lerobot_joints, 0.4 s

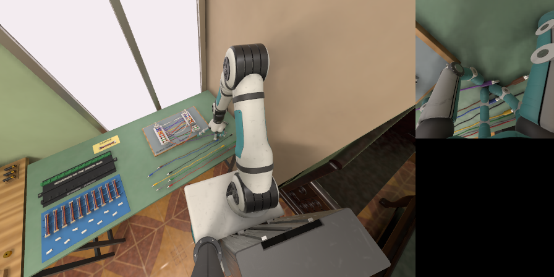R joints 7 41 115 6 24 157, 512 -47 -1, -1 4 -100, -98 -18 0, 16, tips 0 -16 132, 113 -37 128, 9 13 132, -10 13 133, -113 -37 129. Torso joints 701. Base. Camera 7 166 832, 50 -15 -85, -29 -96 0
{"j1.pos": 7.4, "j2.pos": 41.3, "j3.pos": 115.5, "j4.pos": 6.0, "j5.pos": 24.3, "j6.pos": 156.9, "grip.pos": 10, "thumb_x.pos": 0.0, "thumb_y.pos": -16.1, "thumb_z.pos": 132.4, "index_x.pos": 113.2, "index_y.pos": -36.9, "index_z.pos": 128.2, "middle_x.pos": 9.4, "middle_y.pos": 13.0, "middle_z.pos": 132.3, "ring_x.pos": -9.8, "ring_y.pos": 13.0, "ring_z.pos": 132.7, "little_x.pos": -112.6, "little_y.pos": -36.8, "little_z.pos": 128.9, "t1.pos": 700.9, "forward.pos": 0.0, "left.pos": 0.0, "turn_left.pos": 0.0}

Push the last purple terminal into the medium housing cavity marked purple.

{"j1.pos": 7.4, "j2.pos": 41.8, "j3.pos": 115.1, "j4.pos": 6.4, "j5.pos": 24.4, "j6.pos": 156.4, "grip.pos": 6, "thumb_x.pos": 0.0, "thumb_y.pos": -11.7, "thumb_z.pos": 133.1, "index_x.pos": 112.8, "index_y.pos": -37.1, "index_z.pos": 128.8, "middle_x.pos": 7.1, "middle_y.pos": 9.1, "middle_z.pos": 132.9, "ring_x.pos": -6.8, "ring_y.pos": 8.9, "ring_z.pos": 132.5, "little_x.pos": -112.0, "little_y.pos": -36.4, "little_z.pos": 129.3, "t1.pos": 700.5, "forward.pos": 0.2, "left.pos": 0.1, "turn_left.pos": 0.0}
